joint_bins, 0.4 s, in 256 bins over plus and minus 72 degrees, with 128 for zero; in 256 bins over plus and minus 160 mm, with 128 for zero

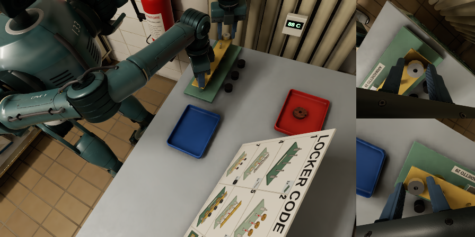R joints 103 -18 -99 59 -73 86 39, 426 172 79, 0 0 -100, -60 80 0, 36. L joints 98 72 -93 100 94 -95 -38, 434 393 78, -1 0 -100, 91 41 -1, 36. Torso joints 269. Base. Camera 650 -254 655, -33 39 -86, 89 44 -14

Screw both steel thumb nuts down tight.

125 128 133 128 123 131 46 83 131 128 125 128 129 129 212 83 126 128 128 128
